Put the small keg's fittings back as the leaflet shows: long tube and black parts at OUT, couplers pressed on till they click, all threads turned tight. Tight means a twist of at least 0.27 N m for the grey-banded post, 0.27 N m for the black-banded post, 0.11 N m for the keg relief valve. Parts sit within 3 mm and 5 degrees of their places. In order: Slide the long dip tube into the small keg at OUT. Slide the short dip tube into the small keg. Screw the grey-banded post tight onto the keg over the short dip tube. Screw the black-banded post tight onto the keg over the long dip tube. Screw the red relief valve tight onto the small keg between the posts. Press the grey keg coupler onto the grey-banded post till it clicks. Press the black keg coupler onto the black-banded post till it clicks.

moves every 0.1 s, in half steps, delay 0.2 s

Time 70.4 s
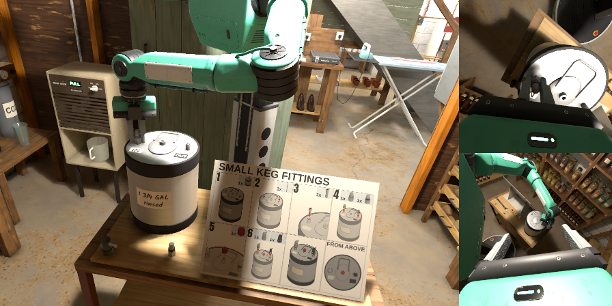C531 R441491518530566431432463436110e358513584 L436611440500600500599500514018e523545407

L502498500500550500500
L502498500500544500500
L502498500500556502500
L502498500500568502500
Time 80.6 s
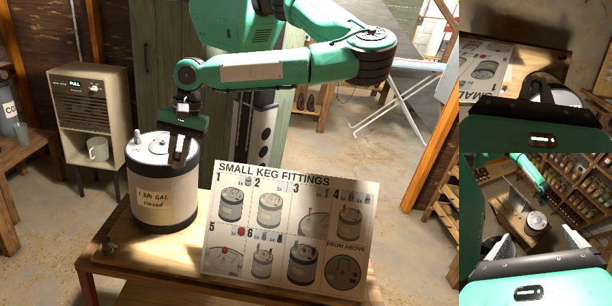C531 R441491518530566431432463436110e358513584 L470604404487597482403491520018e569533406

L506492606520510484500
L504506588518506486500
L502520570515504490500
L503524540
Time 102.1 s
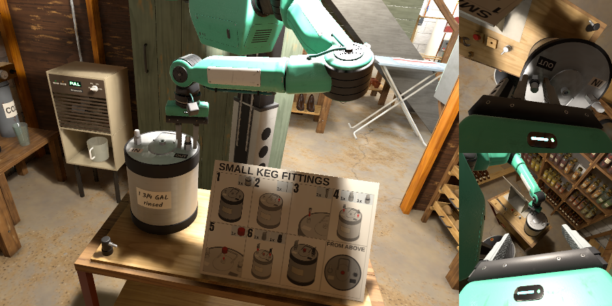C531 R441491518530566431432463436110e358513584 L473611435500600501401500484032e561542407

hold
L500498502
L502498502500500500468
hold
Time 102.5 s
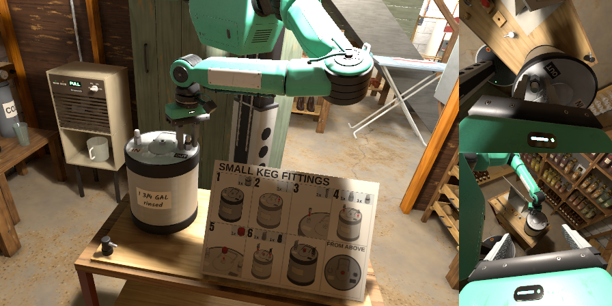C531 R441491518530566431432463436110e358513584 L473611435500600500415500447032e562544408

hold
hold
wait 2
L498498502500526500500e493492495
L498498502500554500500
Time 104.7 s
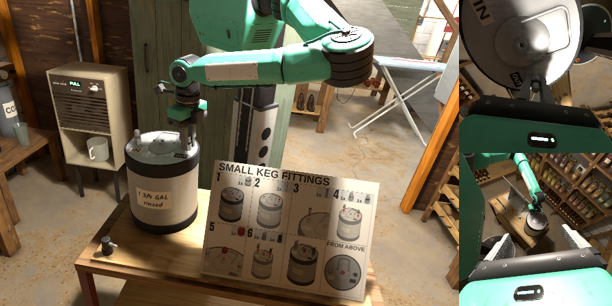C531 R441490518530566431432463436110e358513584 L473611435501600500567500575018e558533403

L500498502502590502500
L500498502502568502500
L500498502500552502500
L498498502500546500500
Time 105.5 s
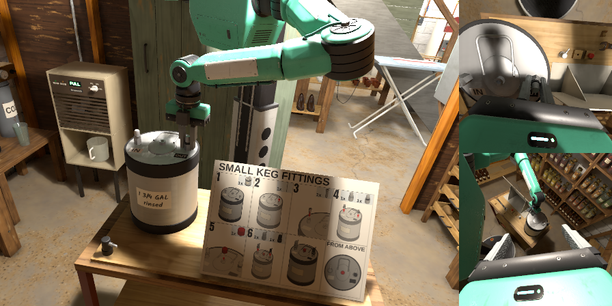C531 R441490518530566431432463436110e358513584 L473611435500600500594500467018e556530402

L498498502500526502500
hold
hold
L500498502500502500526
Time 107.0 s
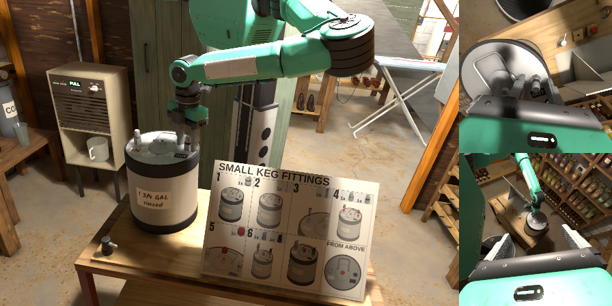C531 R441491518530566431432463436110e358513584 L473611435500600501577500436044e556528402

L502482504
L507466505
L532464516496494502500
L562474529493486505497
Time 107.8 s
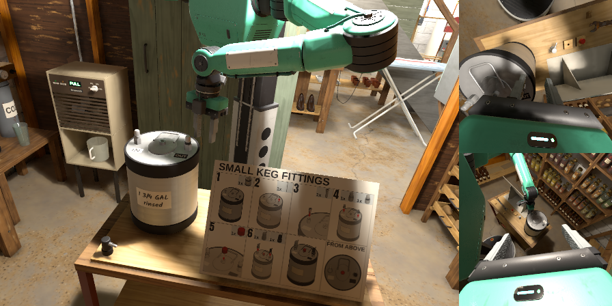C531 R441490518530566431432463436110e358513584 L487606440498600494585498447041e567525404

L575576489487456495500
L573578486487456495500e519516512
L571578484487456495500
L570578480485454496497
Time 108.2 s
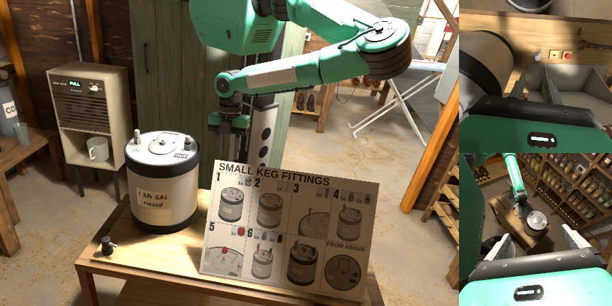C531 R441491518530566431432463436110e358513584 L504622439504599485597492476041e577529408

L570580480486452498500
L568578480486450502500
L568572482489446507500
L567566486493444511500
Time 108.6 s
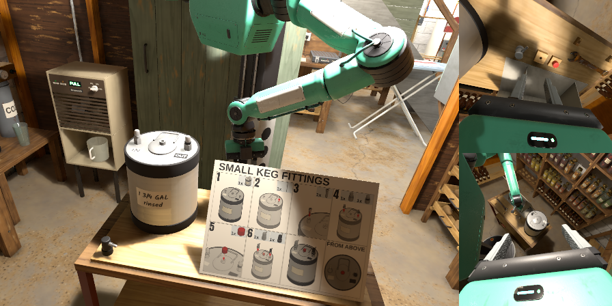C531 R441491518530566431432463436110e358513584 L519640434513597478599490512038e581534411

L559550491500442514500
L548534497506444519500
L538518500512446521500
L531510505519448522500
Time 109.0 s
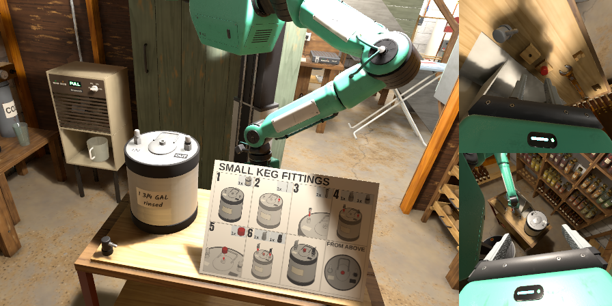C531 R441490518530566431432463436110e358513584 L533653431513597481585499553038e586536414

L523512505518454520500
L519518504516464514500
L512522503509478509500
L504522502504490504500
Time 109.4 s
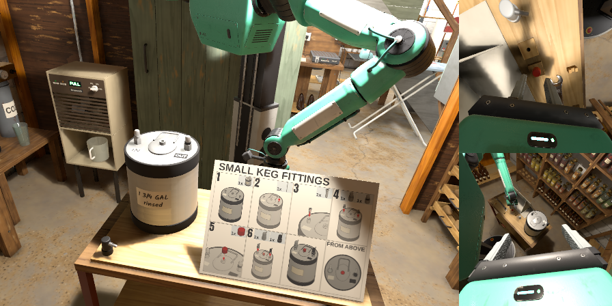C531 R441490518530566431432463436110e358513584 L539657431502600497560501580038e594530417

L500512504
L500502504
hold
hold
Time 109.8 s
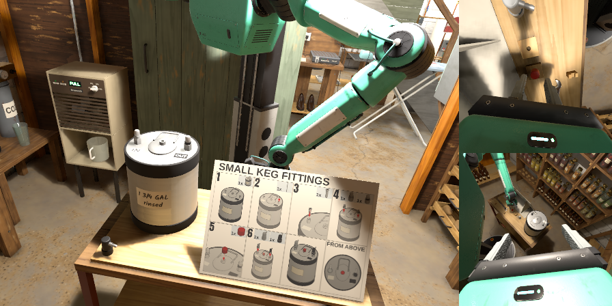C531 R441491518530566431432463436110e358513584 L540661431500600500554500584038e594531417

hold
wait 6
L498498502
hold
hold
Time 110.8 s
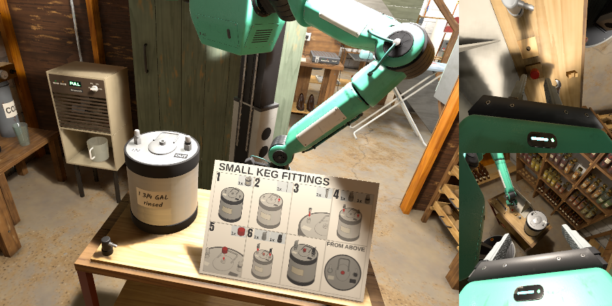C531 R441491518530566431432463436110e358513584 L540661432500600500554500584038e594531417

hold
L500508502
L498520502
L498532500498502500500e479522492
L498536500e475524491
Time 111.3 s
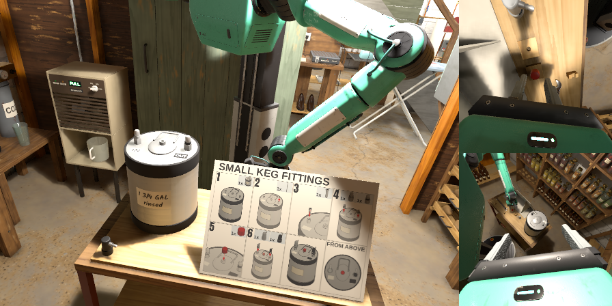C531 R441490518530566431432463436110e358513584 L540662431500600500554500584038e594532417

L498528500
L498516502
L500506502
hold
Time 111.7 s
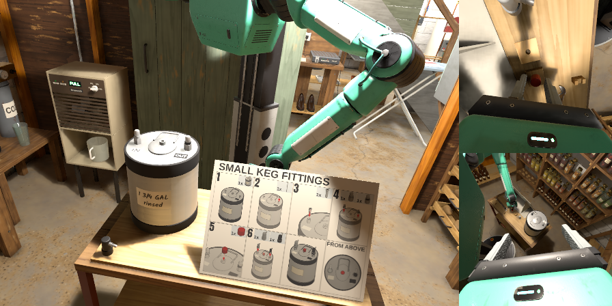C531 R441491518530566431432463436110e358513584 L539669431500600500555500583038e590537416

hold
L502498502500500500462
hold
hold
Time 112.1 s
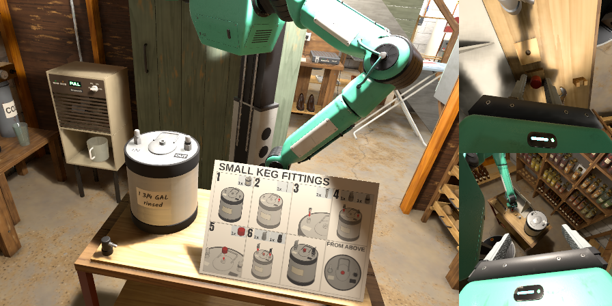C531 R441490518530566431432463436110e358513584 L539670431500600500555500583038e589537416

hold
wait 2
L498482504
L496464504
L481442510498498498500
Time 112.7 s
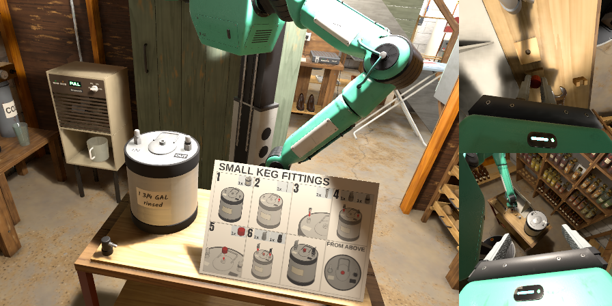C531 R441491518530566431432463436110e358513584 L540670431500600500555500583021e589537416

L464424518
L451416526496498496500
L443418529496498496500
L439420529496498496500
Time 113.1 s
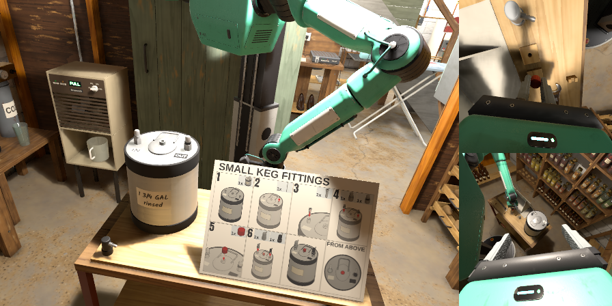C531 R441490518530566431432463436110e358513584 L536658433501600499554501584021e593532416

L437418527498496496500
L437418527500494498500
L437418527502490500500
L436420525504488502500e470498483
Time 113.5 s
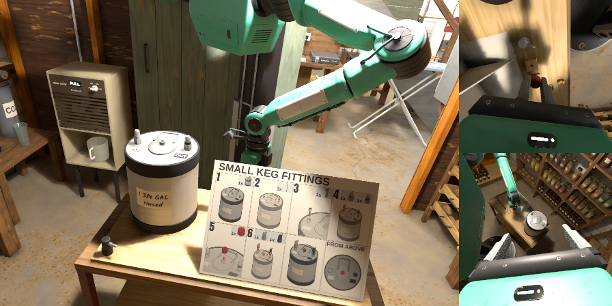C531 R441491518530566431432463436110e358513584 L523641438503600496552502585021e591530415

L434420524506486503500e466496482
L432420522510484503500
L434420520513482505500
L432420518515480504500
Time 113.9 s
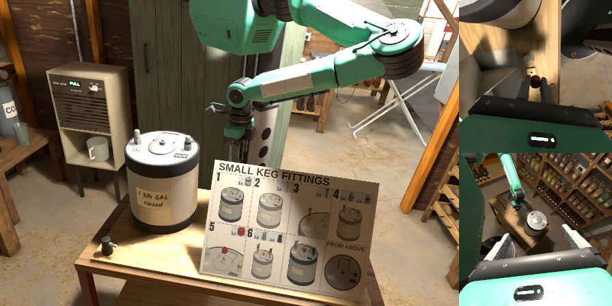C531 R441490518530566431432463436110e358513584 L508623443502600499545500590021e586529412

L427422516515478504500
L423430509510478503500
L416438502508476501500
L409454492502474500500e413506476
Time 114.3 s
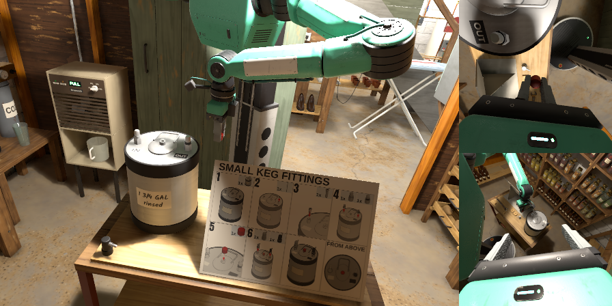C531 R441491518530566431432463436110e358513584 L493606447499600509531492595021e578529408

L403472483496474498500
L404492473489474495500
L408508466485474494500
L424522470485480496500
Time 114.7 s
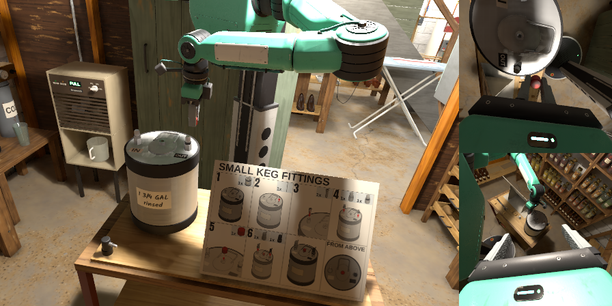C531 R441491518530566431432463436110e358513584 L473596445497599511512490599021e560531403

L445530478488486497500
L472530487492492501500
L494524497
L502512502
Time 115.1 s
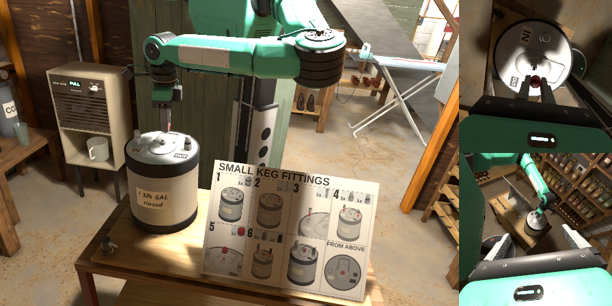C531 R440491518530566431432463436110e358513584 L456600438501600501496499600021e542536402

L502502502500500500500
hold
hold
hold
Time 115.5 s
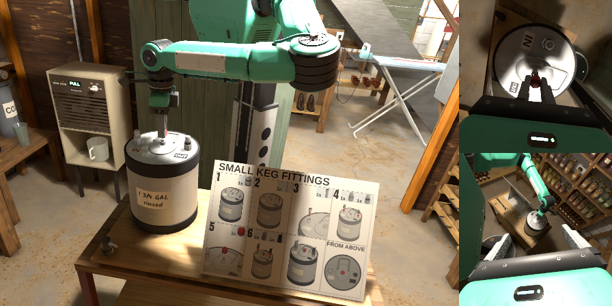C531 R441490518530566431432463436110e358513584 L455603438500600500495500600021e541537403

hold
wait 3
L502500500
hold
hold
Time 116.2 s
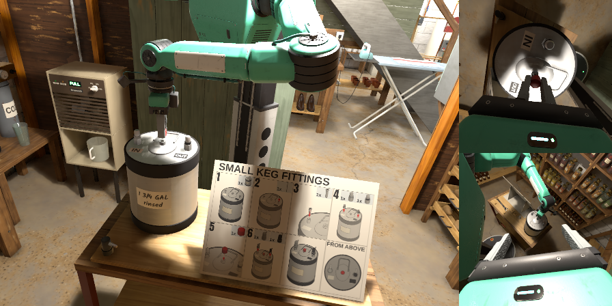C531 R441491518530566431432463436110e358513584 L455603438500600500495500600021e541537403

hold
L502500502
L502504500
L502506500
L502506500
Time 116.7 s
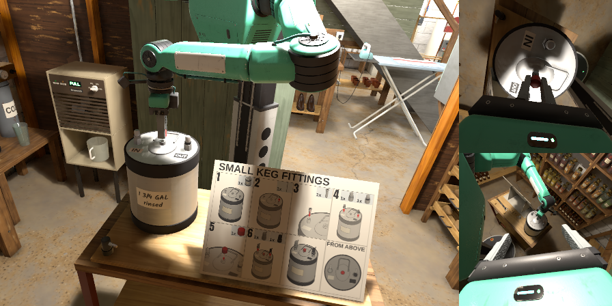C531 R441491518530566431432463436110e358513584 L455604437500600500495500600021e541537403

L500506502
L500506502
L502506502
L502506502
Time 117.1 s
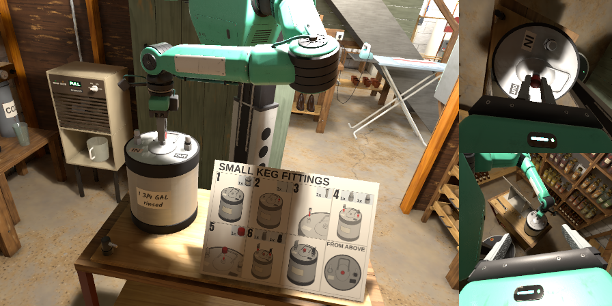C531 R441491518530566431432463436110e358513584 L455605437500600500495500600021e541538403

L502506502
hold
L502500500
hold
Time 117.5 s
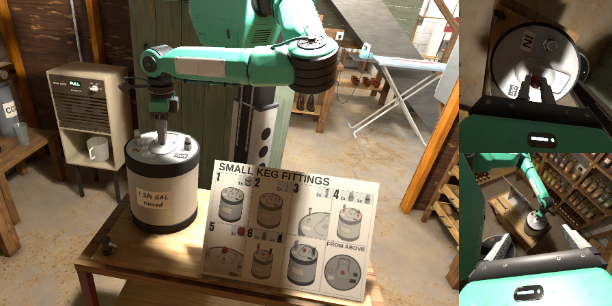C531 R441491518530566431432463436110e358513584 L455607437500600500495500600021e541539403

hold
L502500500500516500500
L502500500500538500500
L502500500500570500500e493482495
L502500500500596500500
L502500500500608500500
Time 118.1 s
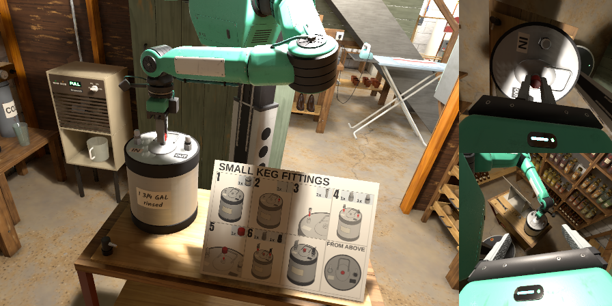C531 R441491518530566431432463436110e358513584 L455607437500600500515501599021e541538403

L502500500500610500500
L502500500500610500500
L502500500500610500500
L502500500500612500500e492484497
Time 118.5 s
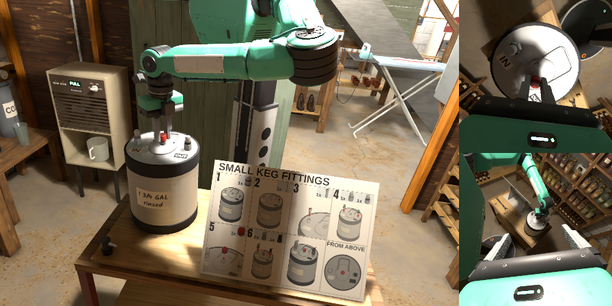C531 R441491518530566431432463436110e358513584 L455607437500600499582501558021e540534402

L502500500500612500500
L502500500500610500500
L502500500500610500500e490482497
L502500500500612500500
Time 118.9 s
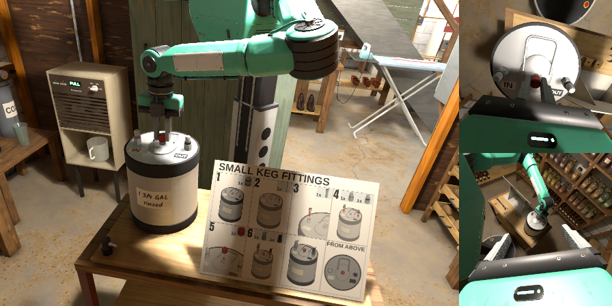C531 R441491518530566431432463436110e358513584 L455607437500600500597500478021e539531401

L502500500500610500500
L502500500500610500500
L502500500498606500500e490482497
L502500500498580500500
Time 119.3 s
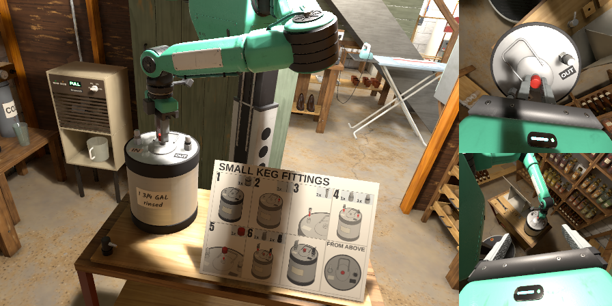C531 R441491518530566431432463436110e358513584 L455607437500600500549500413021e538528401

L502500500500552500513
L502500500500526500500
hold
L502498504
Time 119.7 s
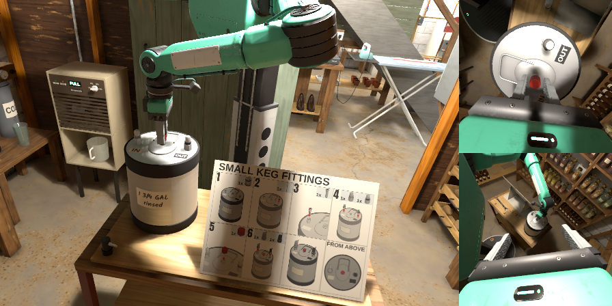C531 R441491518530566431432463436110e358513584 L455607437500600500498500400034e537525401

L502498504498496500500
L502498502498474500500
L500498502500448500500
L500498502500420500500
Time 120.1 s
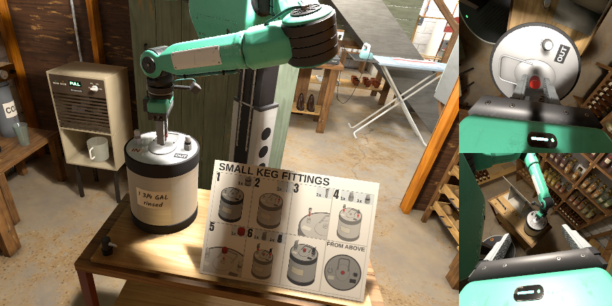C531 R441491518530566431432463436110e358513584 L455607437500600500500500400034e536525400

L502498502500400500500
L502500502500392500500e504514502
L502498502500390500500
L500498502500388500500
